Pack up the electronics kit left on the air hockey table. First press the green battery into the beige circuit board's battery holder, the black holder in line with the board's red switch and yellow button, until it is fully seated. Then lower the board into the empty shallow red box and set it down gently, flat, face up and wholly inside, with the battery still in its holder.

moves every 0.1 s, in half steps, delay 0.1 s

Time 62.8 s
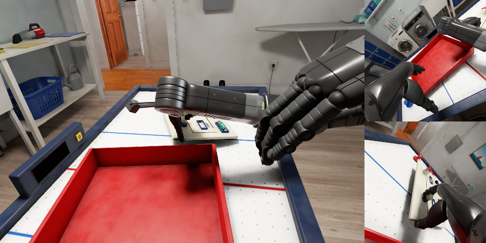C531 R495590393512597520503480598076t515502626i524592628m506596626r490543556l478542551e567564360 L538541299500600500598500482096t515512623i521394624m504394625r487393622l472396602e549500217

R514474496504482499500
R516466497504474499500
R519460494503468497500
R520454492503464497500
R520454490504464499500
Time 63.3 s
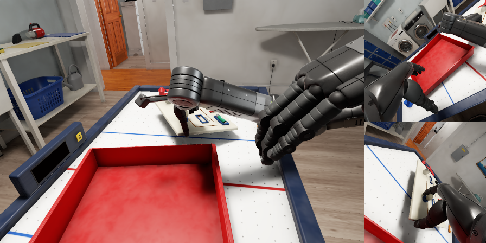C531 R498584393508597522485480597076t515502626i524592628m506596626r490543556l478542551e572569367 L538541299500600500598500482096t515512623i521394624m504394625r487393622l472396602e549500217

R520460486505464498500
R518466479506464496500
R515472476506464494500t500530498i497494501e520506528
R513480475508464494500
R514486473508464494500
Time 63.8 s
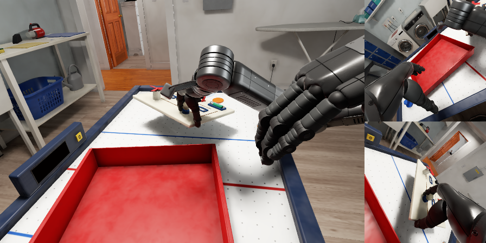C531 R502576389503597524452480585076t515503626i524592628m506596626r490543556l478542551e578573376 L538541299500600500598500482096t515512623i521394624m504394625r487393622l472396602e549500217

R513490469508464494500
R512492466510464495500
R510494465510464497500
R508494465510464497500
R508494465510464497500
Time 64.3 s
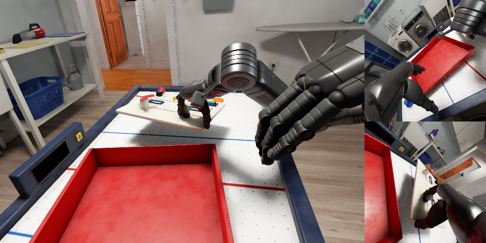C531 R504575382500596529427480565077t515502625i524592628m506595627r490543556l478542551e583576381 L538541299500600500598500482096t515512623i521394624m504394625r487393622l472396602e549500217

R509496463511464500500
R508494465511464500500
R506494466511464500500
R506494466508464501500
R504494465508464503500t502531498i496494500e521504518
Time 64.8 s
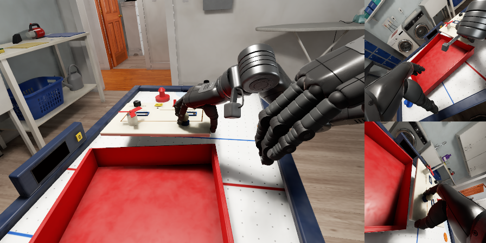C531 R506575372492594534407480532077t515502625i524592628m506595627r490543556l478542551e587578383 L538541299500600500598500482096t515512623i521394624m504394625r487393622l472396602e549500217

R503492467505464504500
R503494467503464503500
R502496469501462503500
R500494470501462503500
R498494470501464504500
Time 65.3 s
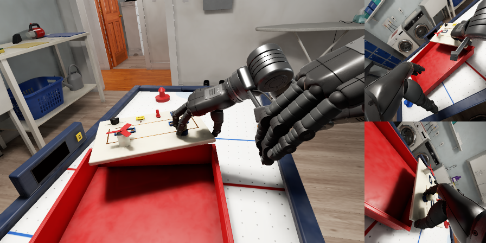C531 R506575363481593532402481498077t515502625i524592627m506595627r490543556l478542551e591578387 L538541299500600500598500482096t515512623i521394624m504394625r487393622l472396602e549500217

R498496470501464504500
R498496470501462504500
R496496469501462504500
R493498470501464504500
R491498471499464504500
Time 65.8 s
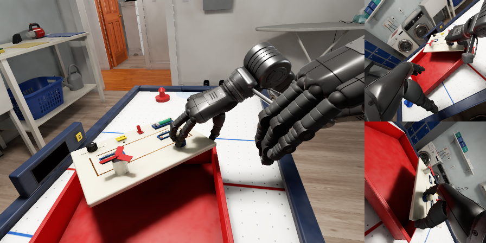C531 R504575355472593523409481464077t516502625i524592627m506595627r490543556l478542551e593578389 L538541299500600500598500482096t515512623i521394624m504394625r487393622l472396602e549500217

R492498470499464504500
R492496470498462506500
R491496471498462506500
R488496473499464504500
R487498470499464504500
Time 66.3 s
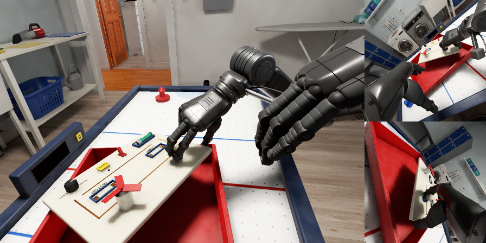C531 R501576348466593511427481434077t516502625i524592627m506595627r490543556l478542551e591577389 L538541299500600500598500482096t515512623i521394624m504394625r487393622l472396602e549500217

R486498472497462503500
R486496474497462503500
R486496474497466503500
R486496474496468505500
R490496480495474507500
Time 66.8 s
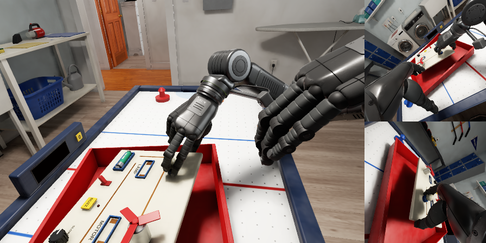C531 R496577340465594499453482414077t516502625i523592627m506595627r490543556l478542551e585574384 L538541299500600500598500482096t515512623i521394624m504394625r487393622l472396602e549500217

R495494485494484506500
R498494493494492506500
hold
hold
R503494499495500502500
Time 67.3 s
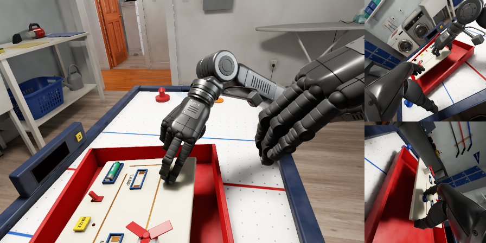C531 R494578337464593492466479408077t516502625i523593627m506595627r490543556l478542551e582573382 L538541299500600500598500482096t515512623i521394624m504394625r487393622l472396602e549500217

hold
hold
R505514498499502510500
R508534496503502516500
R507546498505502517500
